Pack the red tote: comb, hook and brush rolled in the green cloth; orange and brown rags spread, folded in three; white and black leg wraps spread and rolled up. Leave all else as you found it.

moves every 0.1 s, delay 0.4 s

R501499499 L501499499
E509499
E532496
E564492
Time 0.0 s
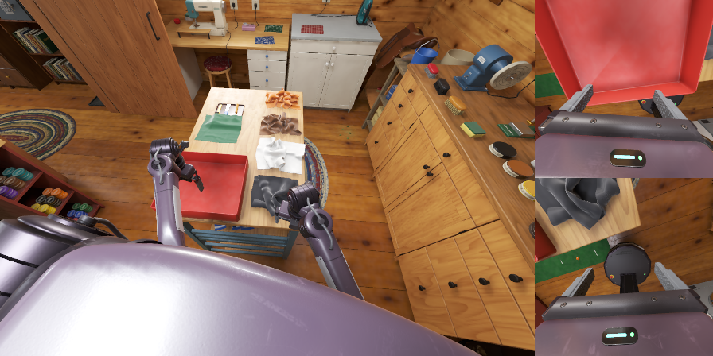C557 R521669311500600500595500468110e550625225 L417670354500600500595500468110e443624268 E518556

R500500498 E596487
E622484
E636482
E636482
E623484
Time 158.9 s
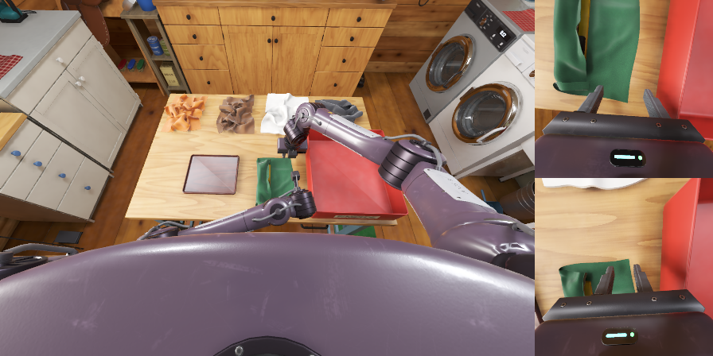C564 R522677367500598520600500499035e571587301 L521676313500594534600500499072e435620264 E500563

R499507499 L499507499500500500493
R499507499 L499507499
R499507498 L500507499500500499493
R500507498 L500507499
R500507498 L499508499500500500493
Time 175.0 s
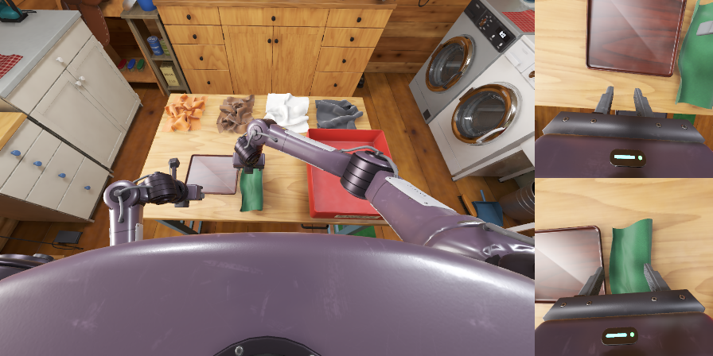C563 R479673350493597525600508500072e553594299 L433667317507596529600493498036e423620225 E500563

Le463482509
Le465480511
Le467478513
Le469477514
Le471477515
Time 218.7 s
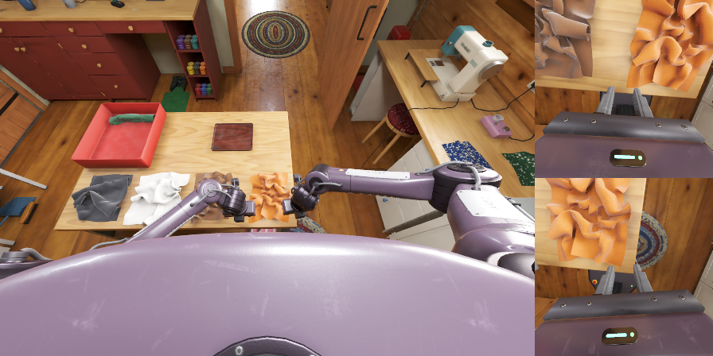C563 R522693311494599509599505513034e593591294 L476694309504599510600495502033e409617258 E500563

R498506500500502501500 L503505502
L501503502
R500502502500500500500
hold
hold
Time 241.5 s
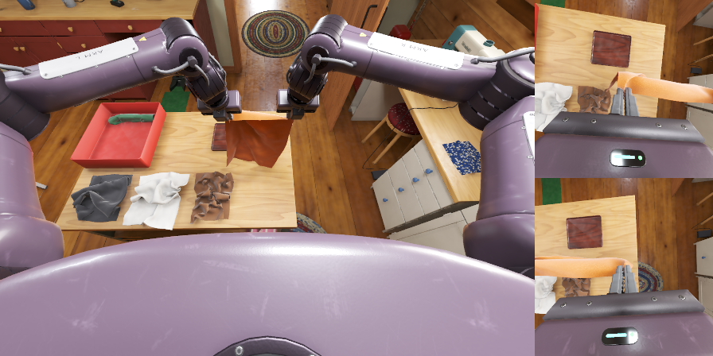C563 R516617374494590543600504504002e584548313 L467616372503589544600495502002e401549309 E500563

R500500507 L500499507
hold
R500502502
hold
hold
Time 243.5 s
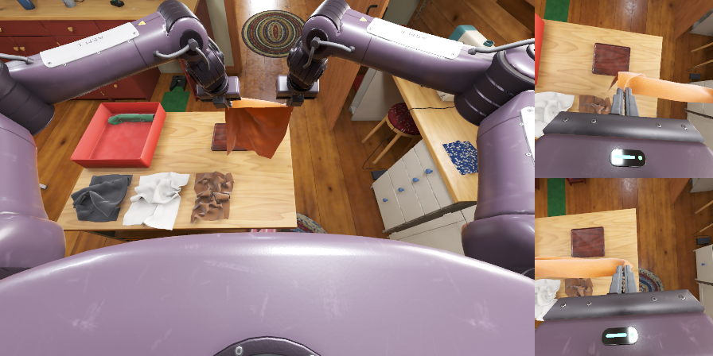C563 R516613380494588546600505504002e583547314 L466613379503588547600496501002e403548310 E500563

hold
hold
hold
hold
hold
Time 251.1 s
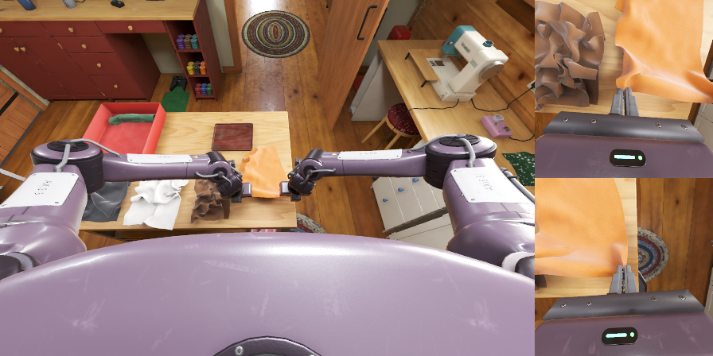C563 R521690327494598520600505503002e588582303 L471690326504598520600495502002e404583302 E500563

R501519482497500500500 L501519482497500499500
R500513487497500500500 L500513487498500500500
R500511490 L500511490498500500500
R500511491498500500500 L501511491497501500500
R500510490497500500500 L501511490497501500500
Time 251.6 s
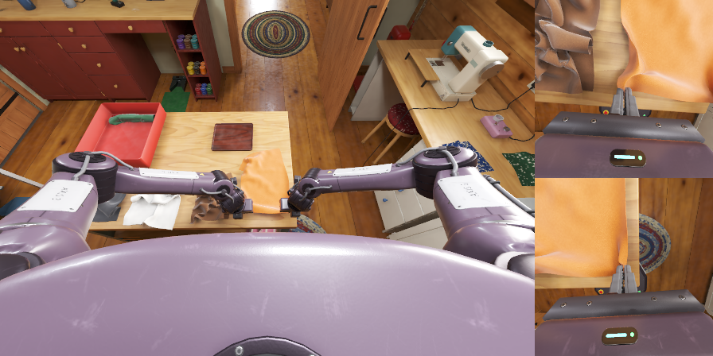C563 R522702314494599513600505503002e586588301 L471702313505599513600495503002e407589300 E500563

R500510490 L500510491498500500500
R501507495499500500500 L500507495
hold
hold
hold
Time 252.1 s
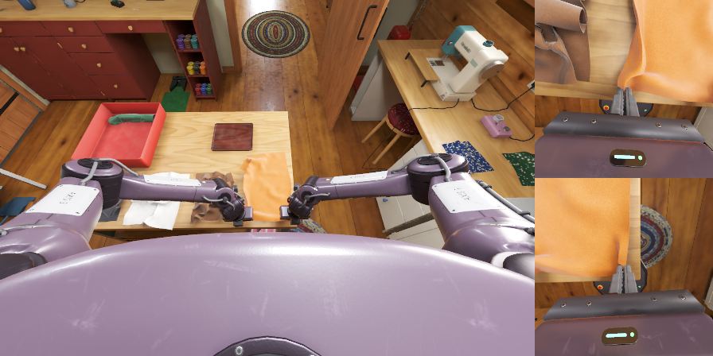C563 R522706308494599509600505502002e585591299 L471706307505599509600495502002e408592299 E500563

R500502501500500500510 L499501501499500500510
R501501501500500500518 L499501501500500500517
R502501501 L499501501500500500500
R502501502500500500528 L498501501500500500527
R502501501 L498501502
R501501501 L498501501
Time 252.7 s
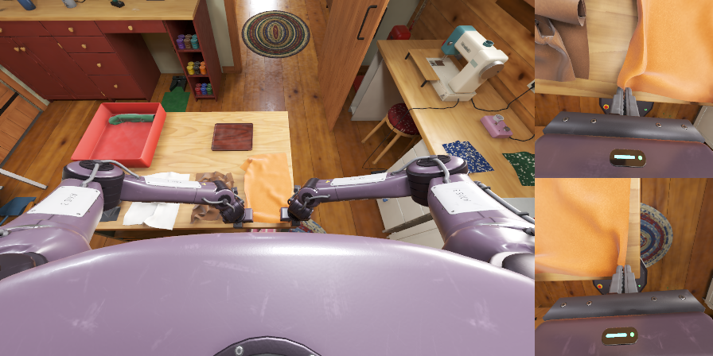C563 R522706308494599509600505503002e585591299 L471706307505600509600495503002e407592298 E500563

hold
R500501502 L500501501
R501497502 L499497502
R503492501499500500504 L498492502500500500504
R503490501e509491501 L497490501e491491500
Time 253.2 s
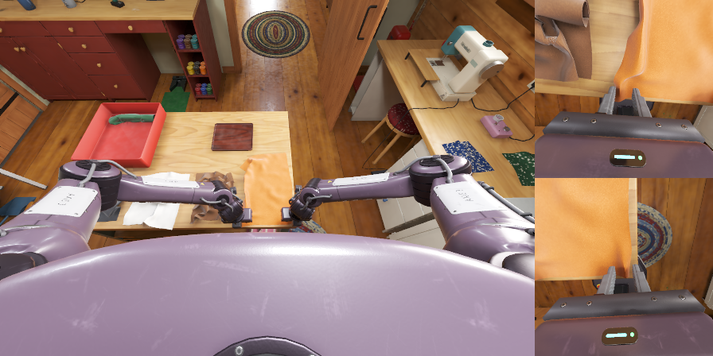C563 R523706308494599509600505502030e586590299 L470706307505599509600495503029e406591298 E500563

R503490501500500500506 L497490501500500500506
R503490501 L498490501
R503490502 L497490502
R502494502 L497493507
R501499502 L498496513501500500500
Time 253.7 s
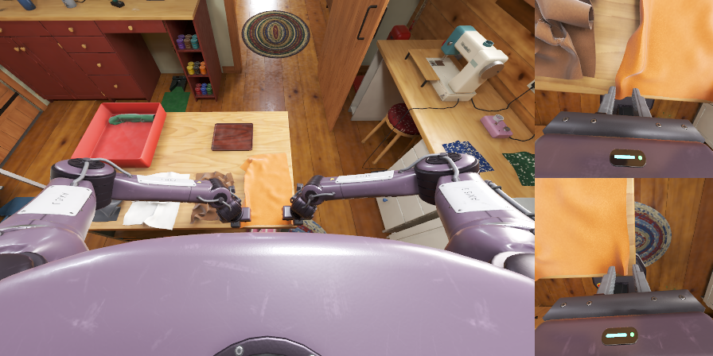C563 R524702308494600508600506502030e589587300 L469702307505599509600495503029e404588299 E500563

R501501502 L497496521502500500500
R502500503 L496495527503500500500
R502500503 L496495531504500500500e496491503
R502500503 L496495534505500500500e497490504
R502499503 L496496536505500500500e497492503
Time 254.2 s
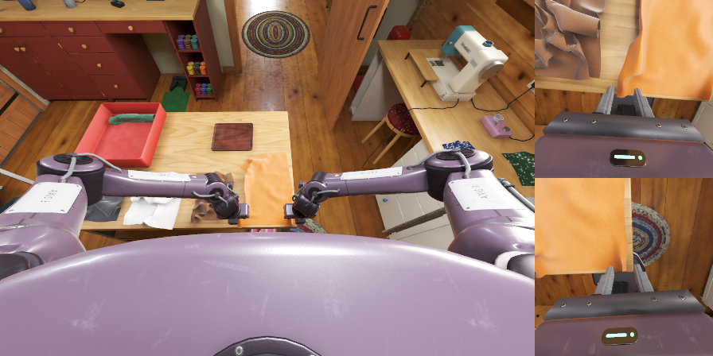C563 R525698309494599508600506502036e591585300 L468696312505599511600494503035e402586299 E500563

R502499503 L496497536504500500500e498494502
R502499502 L496498536504500500500e498494502
R502499503 L496500537505500499500e499495502
R502499503 L497502536505500499500e500496502
R502499503 L496502536505500500500e502497503
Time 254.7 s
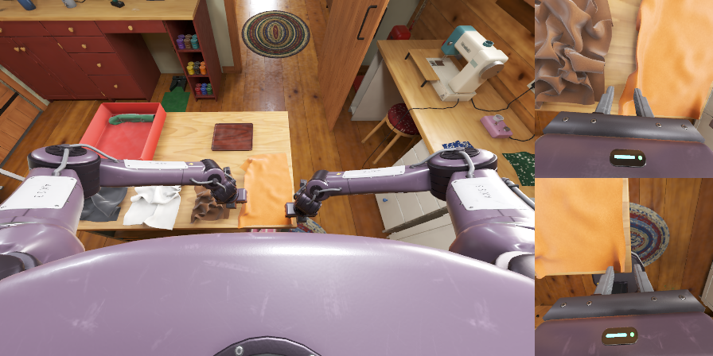C563 R526696309494599508600506502036e592584299 L465693328505598519600494502035e402582302 E500563

R502500503 L496502537504500500500
R502500503 L496504537504500500500
R502499503 L497506536505500500500
R502499503 L498506535505500500500
R501499503 L497506533504500500500e505499503
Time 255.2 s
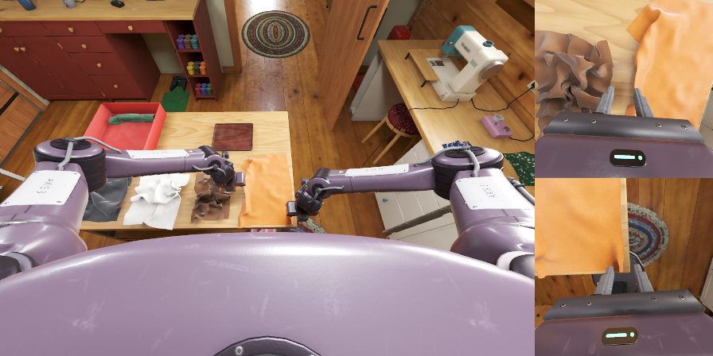C563 R528695310494599508600506502036e593583299 L464693347506596527600493502035e406581305 E500563

R501499503 L497507530504500499500e504498503
L498506524504500499500
R501501502 L498505517
L499504509
L500503504
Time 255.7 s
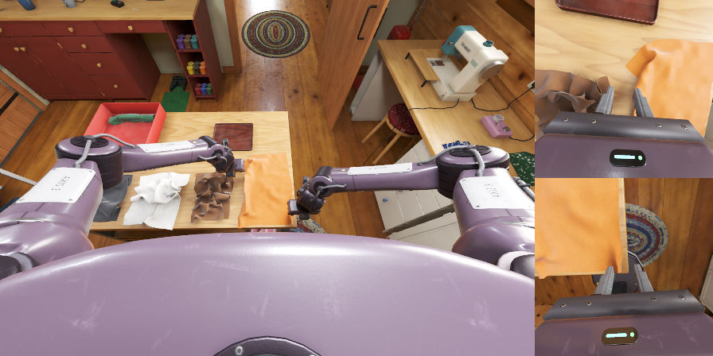C563 R528693311494599508600506502036e594582299 L462695366507594535600492501035e413583307 E500563

hold
hold
hold
hold
L500504502
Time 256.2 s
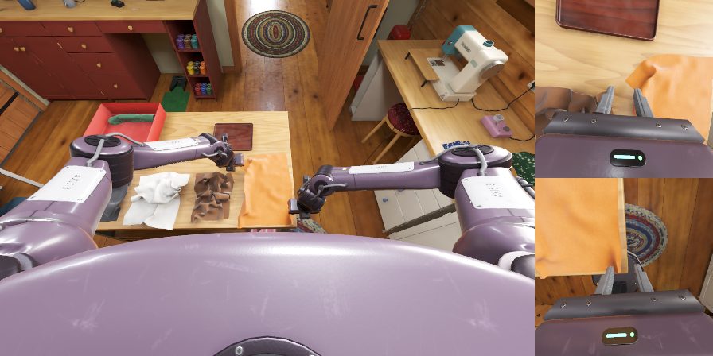C563 R529693311494599508600506502036e594582299 L461696371507593537600492501035e416584308 E500563

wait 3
R500501501
hold
Re504500499 L500502502e488498499
Re505503500 Le486499499
Re506505498 Le485500499
Re507505498 Le485501498
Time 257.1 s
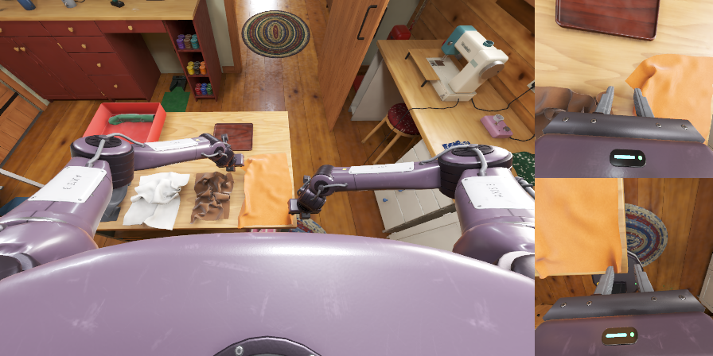C563 R529693311494599508600506502036e594582299 L461696371507593537600492501035e416584308 E500563

R500501502e507506498 L500502502e485502498
Re507508498 Le484503498
Re507509499 Le484504498
Re507509499 Le484505498
R500501501e507510498 Le484506498
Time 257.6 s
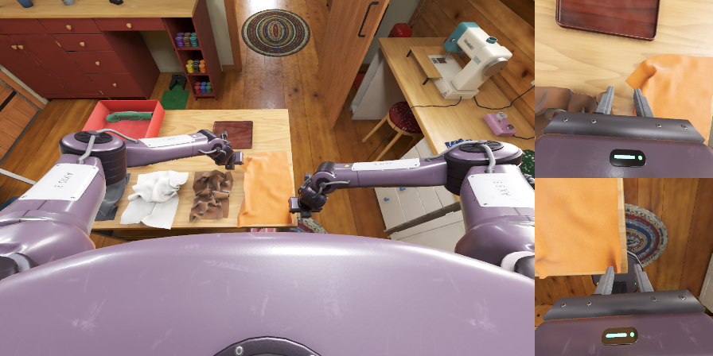C563 R529687311494599508600506502036e596579299 L461690371507593537600492501035e413581308 E500563

Re507511498 Le484507497
Re507511499 Le485507497
Re506511499 Le485507497
Re506512499 Le486508497
Re505512499 Le486509496
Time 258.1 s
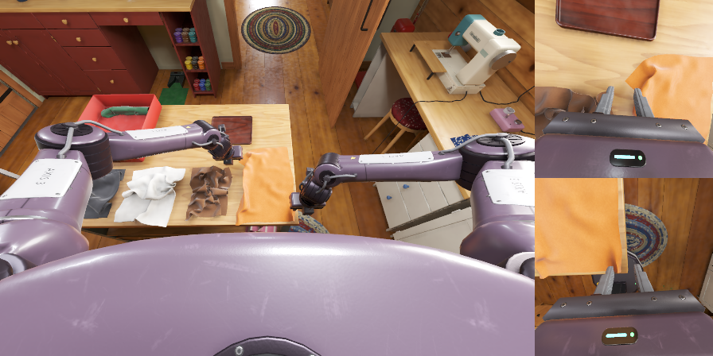C563 R529677311494599509600506502036e599574299 L461680371507592537600492501035e408575308 E500563

Re505511499 L500502502e487509496
Re504511500 Le488508496
Re504511500 Le488508496
Re504511500 Le489509496
Re503510500 Le490508496
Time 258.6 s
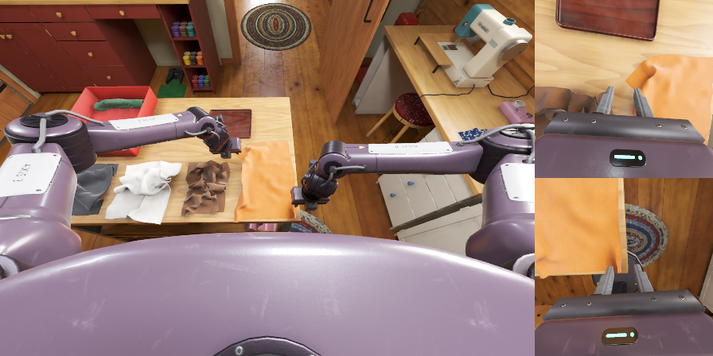C563 R529665311494599509600506502036e601569299 L461668371507592537600492501035e404570308 E500563

Re502509500 Le491507496
R500503501e502508500 Le491506496
Re502507500 L500503501e492505496
Le493505496
Re502504499 Le493502497
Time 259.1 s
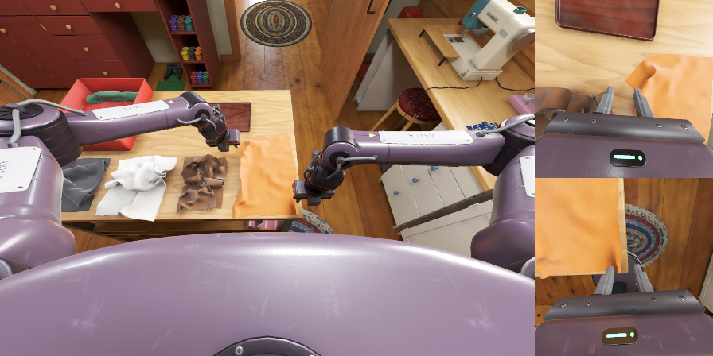C563 R529654311494599508600505502036e602564300 L461657371507592537600492501035e401564307 E500563

L500503502
hold
hold
R500503501
hold
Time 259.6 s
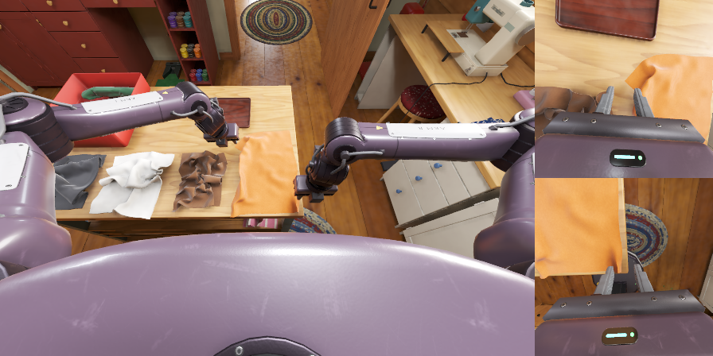C563 R529648311494599508600505502036e603561300 L461651371507593537600492501035e400561307 E500563

hold
L503508505498499502493
L506513510495499503500
L508515511493500503500
L508515511494500503500
L507515511494499504500
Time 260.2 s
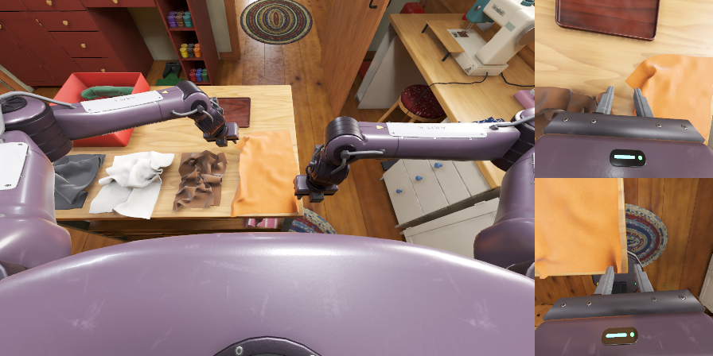C563 R529648311494599508600505502036e603561300 L462652372506593536600493502035e402562309 E500563

L506514511494499504493
L504513507
L501512503499500500493
L499511502
L499510502500500500494
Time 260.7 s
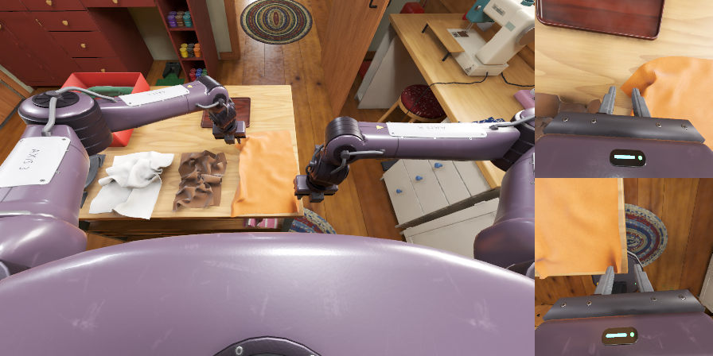C563 R529648311494599508600505502036e603561300 L466659377499597525600500503022e417565315 E500563

L500511502
L501510502500500500497
L500507502
L499504502500501500500
L497504505500505502500
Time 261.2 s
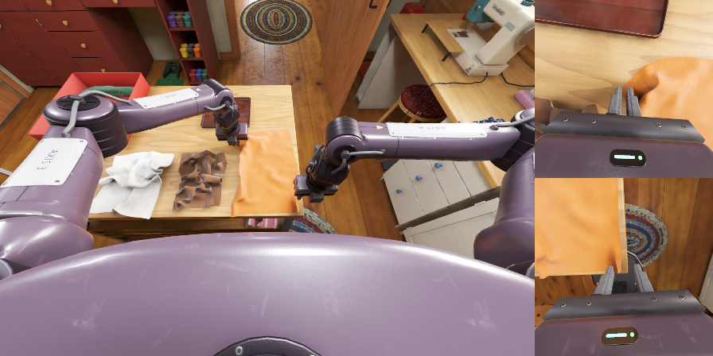C563 R529648311494599508600505502036e603561300 L466664377499597524600500503008e420568315 E500563

L494504509501509503500
L493504512501511503500
L493504512501511503500
L493504512501511504500
L493504512501511504500
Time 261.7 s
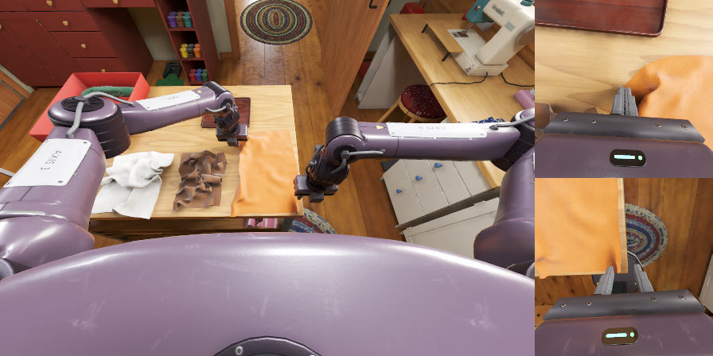C563 R529648311494599508600506502036e602561300 L464665379499597526600503494000e420568315 E500563

L494504512501511503500
L494504512501511503500
L494505512501511504500
L494505513501511504500
L495505513501511503500
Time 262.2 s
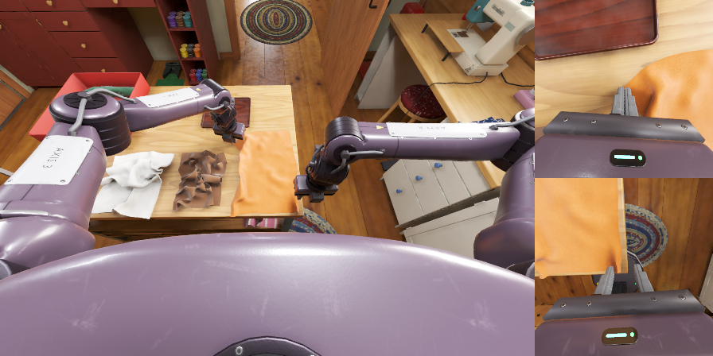C563 R529648311494599508600506502036e602561300 L462665384499596528597508475000e421567316 E500563

L495505513501511503500
L495505514501511504500
L496505513501510504500
L498505509500506502500
L498504505500502501508e491492500
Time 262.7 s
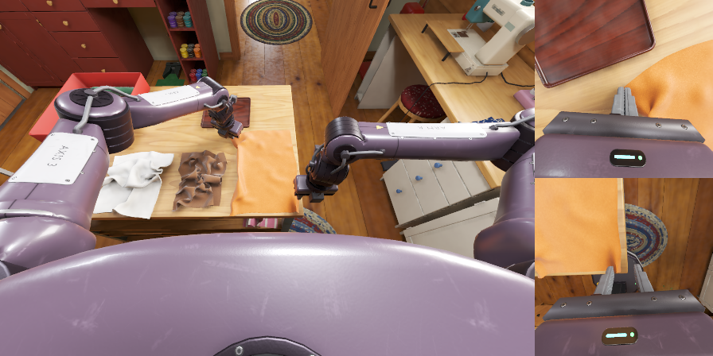C563 R529648311494599508600506502036e602561300 L459665390499595530589515456000e424566317 E500563

L498498502e487486500
L498490500500500500513e480485498
L497485500e478484497
L497484499500500500507e481483498
L498484500
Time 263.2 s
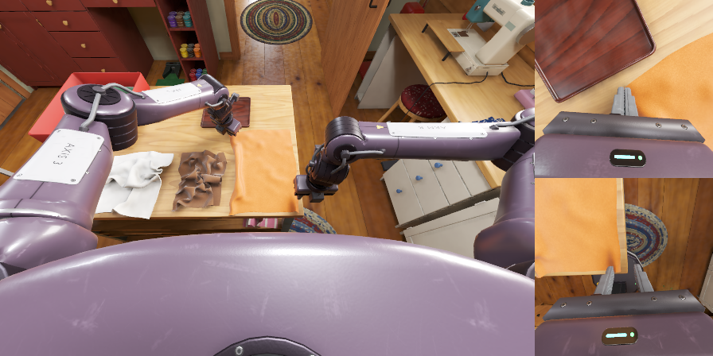C563 R529648311494599508600505502036e602561300 L458664392499595531584518448006e426564317 E500563

L499486500
L499493501
hold
hold
R499502502500498500500 L500502500499501500500
